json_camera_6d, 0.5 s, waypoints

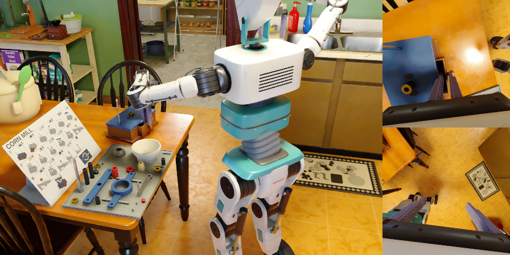R 406 -453 1842, 3 87 49, 86 -27 43, 128. L -228 -25 1900, 3 87 49, 89 20 -42, 16. Base. Camera 1732, -3 -87 -49
{"right": {"position": [0.406, -0.453, 1.842], "rotation": [-0.507, -0.410, 0.758, 0.861, -0.269, 0.431], "gripper": 0.128}, "left": {"position": [-0.228, -0.025, 1.900], "rotation": [0.461, -0.449, 0.765, 0.887, 0.200, -0.417], "gripper": 0.016}, "base": [0.000, 0.000, 0.000]}

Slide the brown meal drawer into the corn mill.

{"right": {"position": [0.406, -0.453, 1.842], "rotation": [-0.507, -0.410, 0.758, 0.861, -0.269, 0.431], "gripper": 0.128}, "left": {"position": [-0.196, -0.028, 1.878], "rotation": [0.461, -0.443, 0.769, 0.887, 0.205, -0.414], "gripper": 0.000}, "base": [0.000, 0.000, 0.000]}
